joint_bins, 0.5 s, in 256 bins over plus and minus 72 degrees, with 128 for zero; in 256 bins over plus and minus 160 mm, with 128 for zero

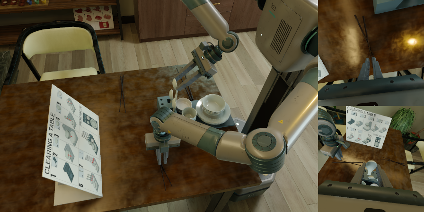R joints 109 1 -116 130 -124 89 133, 529 21 291, 69 -6 -73, -1 -100 7, 41. L joints 77 35 -98 86 76 -78 -42, 654 243 82, 1 9 -100, -99 11 0, 12. Torso joints 797. Base. Camera 809 712 1039, -18 -61 -77, -97 26 2

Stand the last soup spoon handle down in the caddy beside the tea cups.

112 115 114 119 112 139 145 42 126 127 128 125 128 129 127 24 128 128 128 128
